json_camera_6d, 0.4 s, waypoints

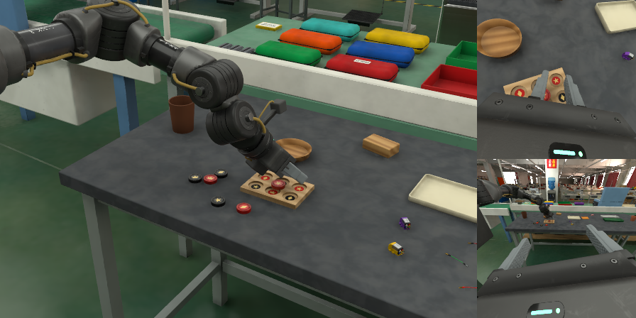R -279 155 372, 53 -36 77, 83 3 -55, 110. L 118 29 1151, 63 46 63, 45 44 -77, 31. Camera 641, 0 -87 -50
{"right": {"position": [-0.279, 0.155, 0.372], "rotation": [-0.174, -0.933, -0.314, 0.832, 0.031, -0.553], "gripper": 0.110}, "left": {"position": [0.118, 0.029, 1.151], "rotation": [0.632, -0.772, -0.071, 0.454, 0.443, -0.773], "gripper": 0.031}}

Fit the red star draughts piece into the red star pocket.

{"right": {"position": [-0.279, 0.155, 0.372], "rotation": [-0.174, -0.933, -0.314, 0.832, 0.031, -0.553], "gripper": 0.110}, "left": {"position": [0.079, 0.022, 1.147], "rotation": [0.633, -0.770, -0.076, 0.446, 0.443, -0.778], "gripper": 0.042}}
